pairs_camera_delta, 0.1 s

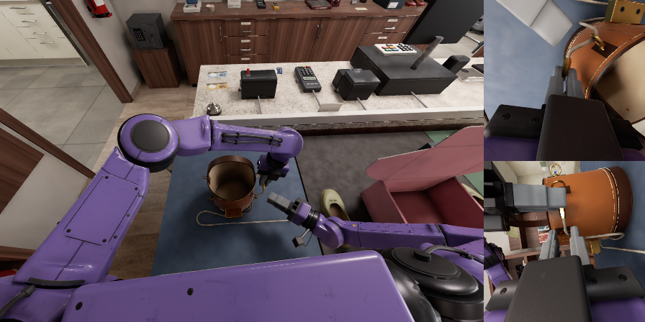R 106 133 594, -83 -42 37, 9 56 83, 20. L 82 77 630, -21 62 75, -98 -14 -15, 9. Base. Head -6 56. Camera 1530, 0 -56 -83

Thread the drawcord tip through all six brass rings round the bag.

R: position x=-5 y=-15 z=+12 rotation rx=+0.2 ry=+1.1 rz=-1.7 | L: position x=+2 y=-1 z=+1 rotation rx=-0.1 ry=-3.0 rz=-4.4 grip=-9 | base forward=+0 left=+0 turn_left=+0.0 | head pan=+0.0 tilt=-0.1
